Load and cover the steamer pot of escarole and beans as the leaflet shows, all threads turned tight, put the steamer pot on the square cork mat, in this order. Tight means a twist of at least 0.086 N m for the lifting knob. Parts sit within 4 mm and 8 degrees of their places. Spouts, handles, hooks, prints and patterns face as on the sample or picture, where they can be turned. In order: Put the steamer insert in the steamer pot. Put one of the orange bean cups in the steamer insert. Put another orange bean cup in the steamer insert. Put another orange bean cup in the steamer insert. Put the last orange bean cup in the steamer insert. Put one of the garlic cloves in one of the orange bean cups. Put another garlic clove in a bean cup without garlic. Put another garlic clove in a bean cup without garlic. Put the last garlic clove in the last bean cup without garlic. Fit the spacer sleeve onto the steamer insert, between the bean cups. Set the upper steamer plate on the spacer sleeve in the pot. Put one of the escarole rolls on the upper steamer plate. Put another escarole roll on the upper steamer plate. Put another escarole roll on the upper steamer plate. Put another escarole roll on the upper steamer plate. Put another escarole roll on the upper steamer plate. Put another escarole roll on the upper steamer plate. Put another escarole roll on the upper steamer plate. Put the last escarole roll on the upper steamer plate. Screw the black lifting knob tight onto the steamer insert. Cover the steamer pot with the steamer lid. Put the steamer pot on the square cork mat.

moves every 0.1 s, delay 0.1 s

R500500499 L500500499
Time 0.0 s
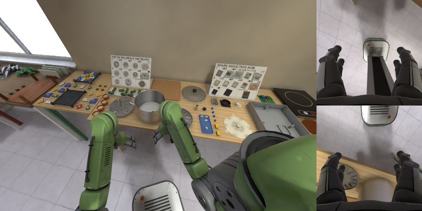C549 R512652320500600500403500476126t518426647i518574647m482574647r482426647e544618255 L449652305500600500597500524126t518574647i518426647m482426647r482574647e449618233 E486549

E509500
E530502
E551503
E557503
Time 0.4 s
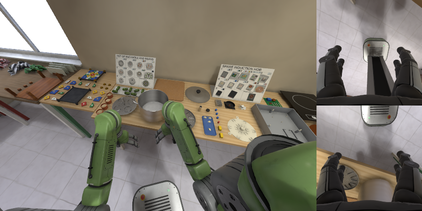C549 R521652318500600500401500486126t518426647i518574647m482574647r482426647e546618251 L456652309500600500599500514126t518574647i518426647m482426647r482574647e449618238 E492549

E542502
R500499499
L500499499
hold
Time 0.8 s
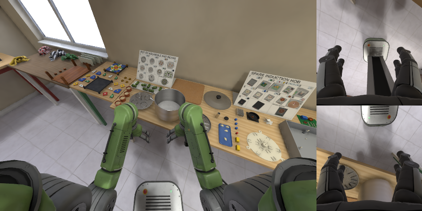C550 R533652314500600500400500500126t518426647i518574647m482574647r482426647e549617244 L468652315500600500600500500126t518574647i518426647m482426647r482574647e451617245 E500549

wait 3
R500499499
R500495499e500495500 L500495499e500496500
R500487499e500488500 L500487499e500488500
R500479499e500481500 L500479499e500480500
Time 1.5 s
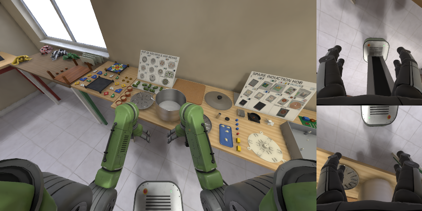C550 R533652314500600500400500500126t518426647i518574647m482574647r482426647e549616244 L468652315500600500600500500126t518574647i518426647m482426647r482574647e451616245 E500549

R500474499e500477500 L500474499e500477500
R500474499e500477500 L500473499e500477500
R500475499e500478499 L500475499e500478499
R500477499e500479500 L500477499e500479500
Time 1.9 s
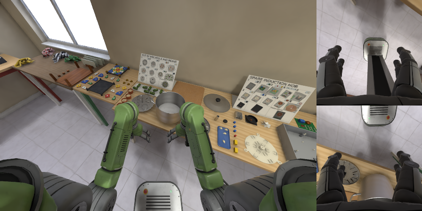C550 R533651314500600501400500500126t518426647i518574647m482574647r482426647e549617244 L468651315500600501600500500126t518574647i518426647m482426647r482574647e451617245 E500549

R500481499e500479500 L500481500e500479501
R500489499e500487500 L500489500e500487500
hold
hold
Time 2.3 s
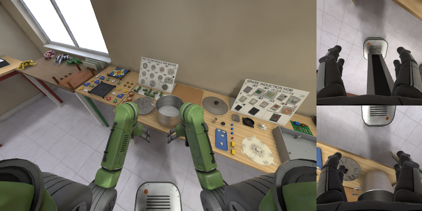C550 R533652314500600500400500500126t518426647i518574647m482574647r482426647e549617244 L468652315500600500600500500126t518574647i518426647m482426647r482574647e451617245 E500549

hold
hold
R504499504t500503500i500498500m500498500r500502500 L496499503t500497500i500503500m500503500r500497500
R509500511t500508500i500492500m500492500r500508500 L491499508t500492500i500509500m500509500r500491500
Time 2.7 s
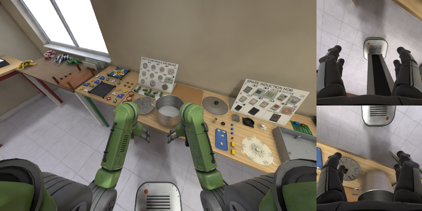C550 R534652315500600500400500500126t518427647i518573647m482573647r482427647e549617245 L468652316500600500600500500126t518573647i518427647m482427647r482573647e451617246 E500549

R515500521t500512500i500488500m500488500r500512500 L483500517t500488500i500512500m500512500r500488500
R522501529t500511500i500489500m500489500r500511500 L475501526t500489500i500511500m500511500r500489500
R528501535t500508500i500489500m500489500r500511500 L469502533t500492500i500511500m500511500r500489500
R532501539t500506500i500489500m500489500r500511500 L466502536t500494500i500511500m500511500r500489500
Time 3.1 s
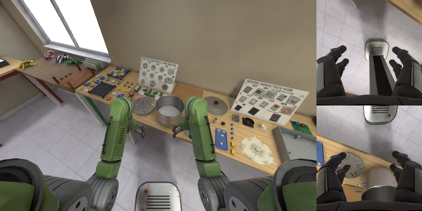C550 R545652329500600499400500500101t518441647i518558647m482558647r482442647e548616255 L456652328501600500600499500101t518559647i518442647m482442647r482558647e451616254 E500549

R533501539t500504500i500489500m500489500r500511500 L465501536t500495500i500511500m500511500r500489500
R535501537t500505500i500489500m500489500r500511500 L465500535t500495500i500511500m500511500r500489500
R536501534t500507500i500489500m500489500r500511500 L464501534t500493500i500511500m500511500r500489500
R538500532t500508500i500489500m500489500r500511500e512493532 L464501533t500492500i500511500m500511500r500489500e489492532
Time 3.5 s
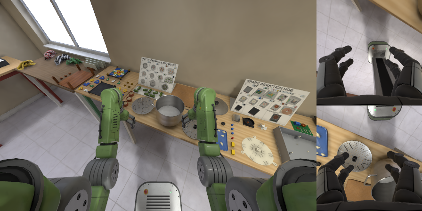C550 R560653345499600499400499500081t518448647i518545647m482545647r482455647e552615270 L440653343501600499600499500081t518552647i518455647m482455647r482545647e448615269 E500549

R542501528t500509500i500489500m500489500r500511500e515492528 L461501531t500491500i500512500m500512500r500488500e487488530
R545502521t500509500i500489500m500489500r500511500e517494523 L459501528t500491500i500512500m500512500r500488500
R547503508t500509500i500489500m500489500r500510500 L456503523t500491500i500512500m500512500r500488500
R548502494t500508500i500495500m500495500r500505500 L454502518t500492500i500512500m500512500r500488500
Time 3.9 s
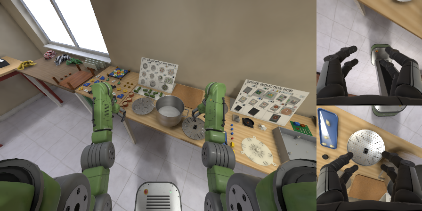C550 R580655351499600499400499500058t518459647i518533647m482533647r482467647e559613280 L422655355501600499600499500057t518541647i518468647m482468647r482532647e441611281 E500549

R546502480t500510500i500496500m500496500r500504500 L452502513t500490500i500512500m500512500r500488500
R542503471t500503499i500494499m500494499r500505499 L451502508t500488500i500506500m500506500r500494500
R536502469t500513497i500479494m500479494r500522494 L454502504t500488500i500505500m500505500r500495500
R532502471t500504500i500499500m500499500r500501500 L459502503t500488500
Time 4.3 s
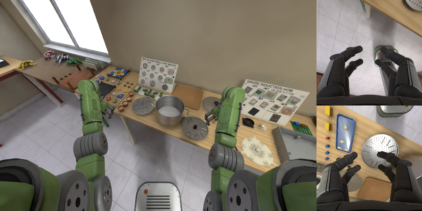C550 R597656341499600501400499500036t518469646i518521645m482521645r482479645e564614274 L401656359501600500600499500034t518528647i518477647m482477647r482523647e431608289 E500549

R523502479t500509499i500492498m500492498r500509498 L471502502t500493498i500514496m500514496r500486496
R514502487t500499501i500511502m500511502r500490502 L482501502t500498500i500501500m500501500r500499500
Ri500507501m500507501r500493501 L492500500t500498500i500499500m500499500r500501500
R502500498
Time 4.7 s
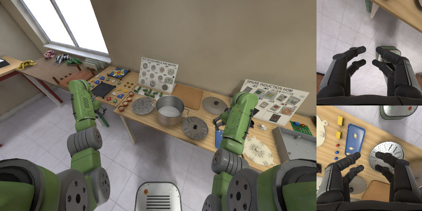C550 R603657336500600500400500500039t518471646i518526646m482526646r482474646e566614271 L395657360501600500600499500025t518523647i518482646m482482646r482518646e427607291 E500549

hold
hold
hold
hold
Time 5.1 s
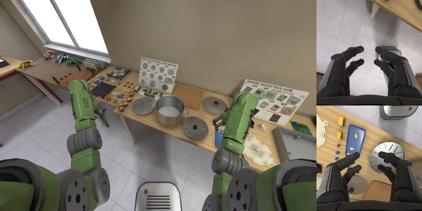C550 R603657336500600500400500500043t518470646i518529646m482529646r482470646e566614271 L395657360500600500600500500026t518521647i518479646m482479646r482521646e427607291 E500549

R500499498
hold
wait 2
B502500496
B506499485
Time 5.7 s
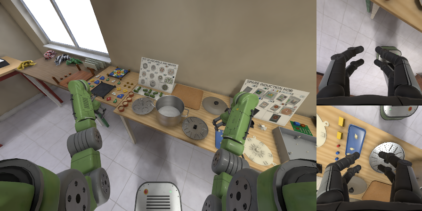C550 R603657336500600500400500500043t518470646i518530646m482530646r482470646e566614271 L395657360500600500600500500026t518521647i518479646m482479646r482521646e427607291 E500549

L501499499 B513499469
B519498453
B524497441
B527496434
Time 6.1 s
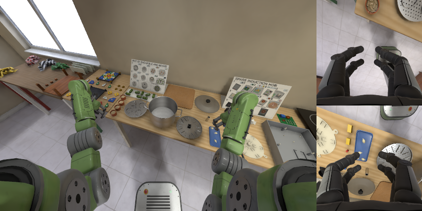C550 R603657337500600500400500500043t518470646i518530646m482530646r482470646e567614272 L395657361500600500600500500026t518521647i518479646m482479646r482521646e428607292 E500549

B529496431
B528496433
B525497439
B521497449
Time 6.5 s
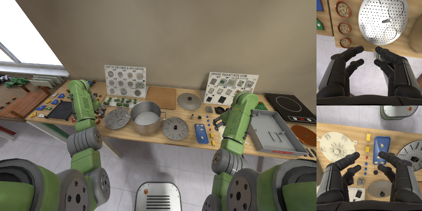C550 R603657335500600500400500500043t518470646i518530646m482530646r482470646e566614269 L395657359500600500600500500026t518521647i518479646m482479646r482521646e427607289 E500549

B515498461
B509499477
hold
hold
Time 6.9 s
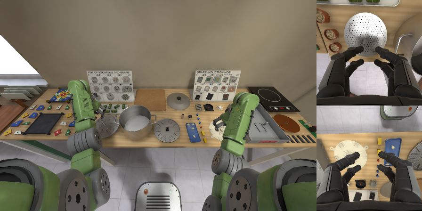C550 R603657335500600500400500500043t518470646i518530646m482530646r482470646e565614269 L394657359500600500600500500026t518521647i518479646m482479646r482521646e427607289 E500549

hold
hold
hold
L501500501
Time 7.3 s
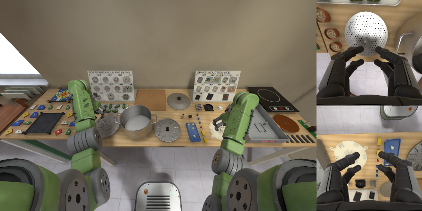C550 R603657336500600500400500500043t518470646i518530646m482530646r482470646e566614271 L395657360500600500600500500026t518521647i518479646m482479646r482521646e428607291 E500549

hold
hold
hold
L495502497
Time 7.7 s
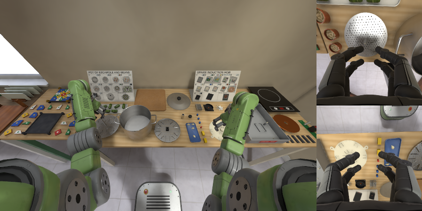C550 R603657336500600500400500500043t518470646i518530646m482530646r482470646e566614271 L394657360500600500600500500026t518521647i518479646m482479646r482521646e427607291 E500549

L490506497
L489508497
L490507497
L493504498
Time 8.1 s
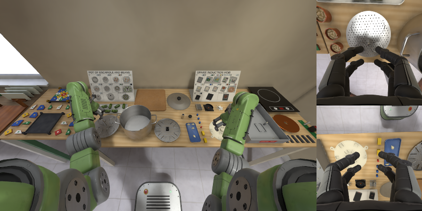C550 R603657336500600500400500500043t518470646i518530646m482530646r482470646e566614271 L390660359500600500600500500026t518521647i518479646m482479646r482521646e425608291 E500549

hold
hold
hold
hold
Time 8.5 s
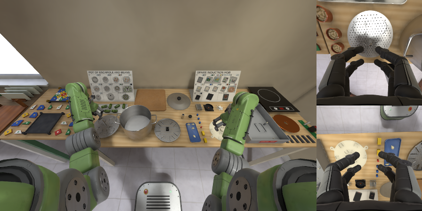C550 R603657336500600500400500500043t518470646i518530646m482530646r482470646e566614271 L390660359500600500600500500026t518521647i518479646m482479646r482521646e425608291 E500549

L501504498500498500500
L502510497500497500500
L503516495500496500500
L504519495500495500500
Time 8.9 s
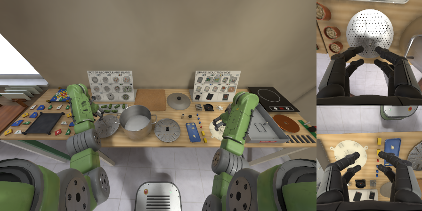C550 R603657336500600500400500500043t518470646i518530646m482530646r482470646e566614271 L390665358500600500600500504026t518521647i518479646m482479646r482521646e426611290 E500549

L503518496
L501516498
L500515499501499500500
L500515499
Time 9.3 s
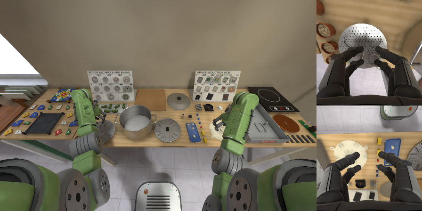C550 R603657336500600500400500500043t518470646i518530646m482530646r482470646e566614271 L391673357500600500600500508026t518521647i518479646m482479646r482521646e426615289 E500549

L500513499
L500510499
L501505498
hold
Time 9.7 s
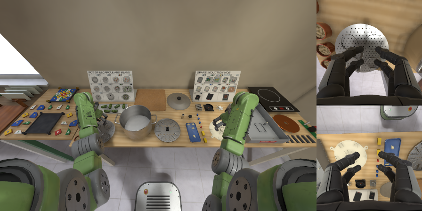C550 R603657336500600500400500500043t518470646i518530646m482530646r482470646e566614271 L391677357500600500600500508026t518521647i518479646m482479646r482521646e426617288 E500549

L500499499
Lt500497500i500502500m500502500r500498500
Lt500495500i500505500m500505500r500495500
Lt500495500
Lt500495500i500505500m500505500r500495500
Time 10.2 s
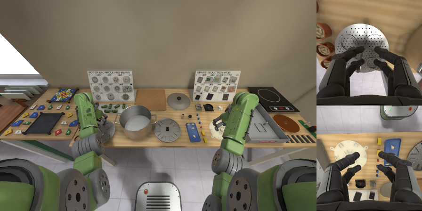C550 R603657336500600500400500500043t518470646i518530646m482530646r482470646e566614271 L391677357500600500600500508017t518516647i518483646m482483646r482517646e426617288 E500549

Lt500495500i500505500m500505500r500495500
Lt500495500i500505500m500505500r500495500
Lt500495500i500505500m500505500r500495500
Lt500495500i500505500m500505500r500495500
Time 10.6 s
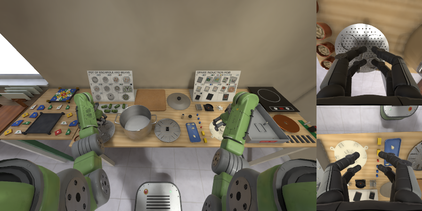C550 R603657336500600500400500500043t518470646i518530646m482530646r482470646e566614271 L391677357500600500600500508006t518510647i518489647m482489647r482511647e426617288 E500549

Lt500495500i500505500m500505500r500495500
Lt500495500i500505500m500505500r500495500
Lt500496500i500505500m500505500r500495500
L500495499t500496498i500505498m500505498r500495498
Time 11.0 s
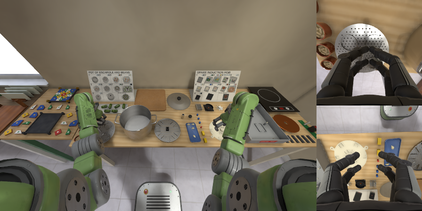C550 R603657336500600500400500500043t518470646i518530646m482530646r482470646e566614271 L391677357500600500600500508000t518506647i518492647m482493647r482507647e426617288 E500549

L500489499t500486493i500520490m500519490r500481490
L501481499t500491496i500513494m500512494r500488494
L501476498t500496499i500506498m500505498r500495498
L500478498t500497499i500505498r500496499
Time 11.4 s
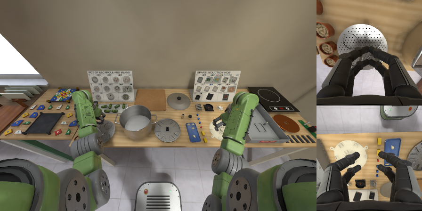C550 R603657336500600500400500500043t518470646i518530646m482530646r482470646e566614271 L391670357500600501600500507000t518505647i518493647m482494646r482506646e426615288 E500549

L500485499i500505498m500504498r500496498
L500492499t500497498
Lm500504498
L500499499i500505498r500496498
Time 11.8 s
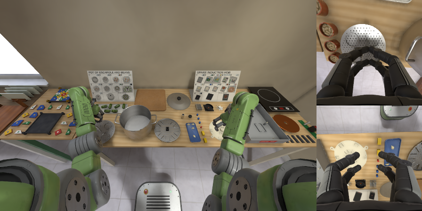C550 R603657336500600500400500500043t518470646i518530646m482530646r482470646e566614271 L391666357500600500600500508000t518506646i518493647m482494646r482506646e426613289 E500549

hold
L500499499500499500500t500497498m500504498
L501498498500493500500t500502499i500499498m500499499r500501499
L501498496500484500500t500511500i500491500m500490500r500510500
L501497493500472501500t500516500i500485500m500485500r500515500
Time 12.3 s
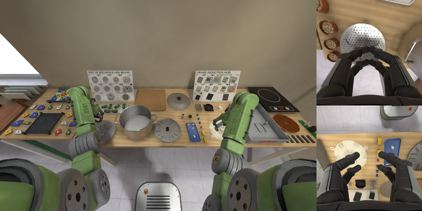C550 R603657336500600500400500500043t518470646i518530646m482530646r482470646e566614271 L391665357500600500597500525006t518511646i518490646m482490646r482510646e426613288 E500549

L501496491500462500500i500486501m500486501r500514501
L502496491500458500500
L501496491499456500500
L501496491499456500500i500499500m500499500r500501500
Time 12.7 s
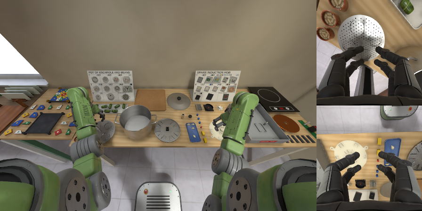C550 R603657336500600500400500500043t518470646i518530646m482530646r482470646e566614271 L392664353500600500563500578028t518522646i518478647m482478646r482522646e427616286 E500549

L501496491500456500500
L502496491500456500500t500499500i500501500m500501500r500499500
L502496491500458500500
L501496493500467500500
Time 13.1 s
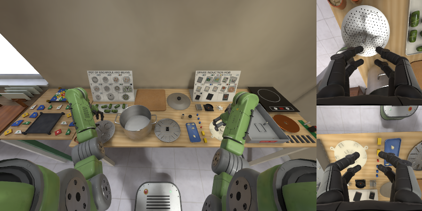C550 R603657336500600500400500500043t518470646i518530646m482530646r482470646e566614271 L392662350500600500505500600027t518521646i518479647m482479646r482521646e428619284 E500549

L500498495500479500500
L500499497500490500500
L500500498499497500500
L500499499
